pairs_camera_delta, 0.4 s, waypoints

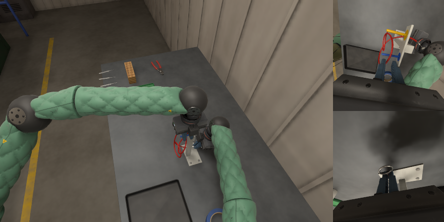R 156 182 999, -37 56 74, 16 83 -54, 4. L 81 99 733, 1 62 78, 96 -23 17, 17. Camera 916, -1 -62 -78

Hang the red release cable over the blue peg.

R: position x=-1 y=+0 z=+0 rotation rx=+0.0 ry=+0.1 rz=-0.1 grip=-4 | L: position x=-9 y=-34 z=-48 rotation rx=+0.0 ry=-0.3 rz=-0.6 grip=+3
